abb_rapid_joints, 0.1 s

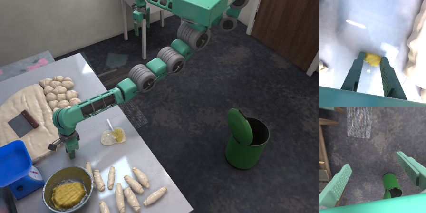R joints -31 10 82 20 122 145 153, 474 48 877, 0 0 -100, 0 -100 0, 104. L joints 73 56 14 25 148 102 148, 207 927 782, 5 17 -98, 96 -30 0, 34. Torso joints 310. Base. Camera -513 1205 1880, 39 -52 -76, -81 -59 0
T_ROB_R: MoveAbsJ [-31.0,10.0,81.9,19.6,121.9,145.4,152.9], vmax, fine, tool0;
T_ROB_R: g_MoveTo 104.0;
T_ROB_L: MoveAbsJ [73.3,56.4,14.1,24.5,148.1,102.0,147.7], vmax, fine, tool0;
T_ROB_L: g_MoveTo 33.9;
Set_torso [309.9];
Set_base [0.0,0.0,0.0];

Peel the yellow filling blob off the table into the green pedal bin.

T_ROB_L: MoveAbsJ [73.3,57.1,13.2,24.1,148.5,101.3,148.1], vmax, fine, tool0;
T_ROB_L: g_MoveTo 28.4;
Set_base [-0.1,-0.1,0.0];
